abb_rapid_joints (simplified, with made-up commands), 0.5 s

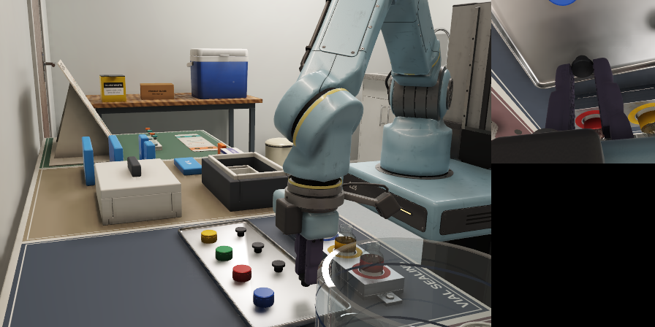R joints -41 51 -1 85 -13 51 27, 515 380 39, 0 -1 -100, 0 -100 1, 16. Torso joints 503. Camera 778 872 308, -33 -91 -23, -94 34 1
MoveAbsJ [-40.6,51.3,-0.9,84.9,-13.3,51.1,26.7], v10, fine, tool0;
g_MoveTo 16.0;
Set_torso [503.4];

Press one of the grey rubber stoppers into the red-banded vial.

MoveAbsJ [-46.5,40.6,-1.3,98.2,-12.2,48.2,32.7], v200, fine, tool0;
g_MoveTo 0.5;
